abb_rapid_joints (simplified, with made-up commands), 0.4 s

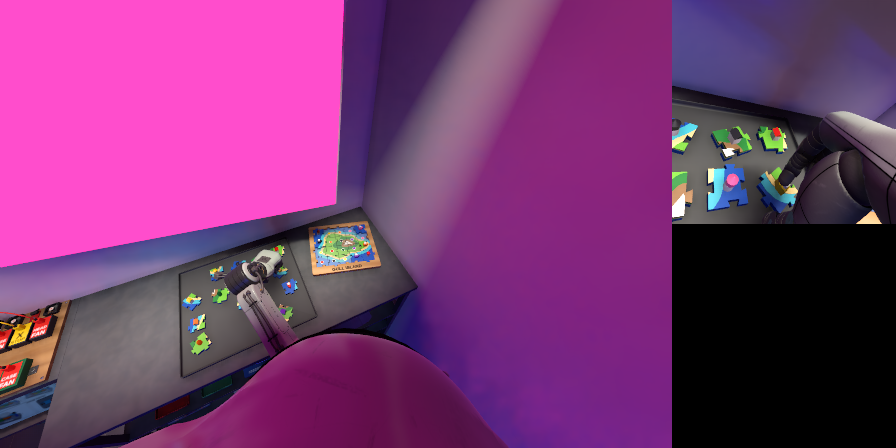R joints -48 6 106 -28 -83 50, 489 331 74, 4 6 -100, 100 -8 4, 19, tips 19 30 149, 20 83 150, 8 52 90, -14 48 80. Torso joints 712. Base. Head 9 50. Camera 107 12 868, 64 10 -76, 15 -99 0
MoveAbsJ [-48.1,6.0,105.7,-28.2,-83.5,49.7], v10, fine, tool0;
g_MoveTo 18.8;
Set_thumb [19.5,29.8,148.7];
Set_index [20.2,83.1,150.1];
Set_middle [8.3,52.4,89.7];
Set_ring [-13.7,48.4,79.7];
Set_torso [712.0];
Set_base [0.0,0.0,0.0];
Set_head [8.6,49.7];

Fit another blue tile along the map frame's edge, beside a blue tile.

MoveAbsJ [-62.7,14.7,92.9,-35.3,-89.0,69.1], v400, fine, tool0;
g_MoveTo 19.0;
Set_thumb [19.5,29.4,148.7];
Set_index [19.5,83.2,150.0];
Set_middle [8.2,52.7,89.4];
Set_ring [-13.7,48.3,79.1];
Set_base [-0.1,0.0,0.0];
